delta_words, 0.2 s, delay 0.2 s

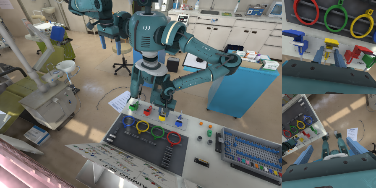R -164 305 680, 0 100 0, -78 0 63, 110. L 136 628 488, 0 100 -1, -92 0 39, 34. Base. Camera 1533, 0 69 73, 100 0 0

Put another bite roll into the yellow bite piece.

R right 0 L down 4 tipaway 0 open 12 B500500500
